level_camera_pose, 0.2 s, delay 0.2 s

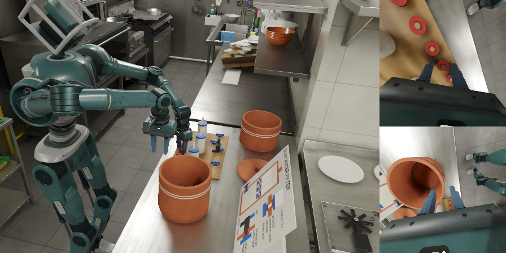R -82 657 930, -1 100 0, -98 -1 22, 34. L -3 891 1282, -1 100 2, -58 -2 81, 41. Base. Camera 919, 2 51 86, 100 -4 0
R480664483499600500402499522034 L499723570499600502442498581041 B500500500

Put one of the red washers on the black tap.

L499723570499600502442498581003
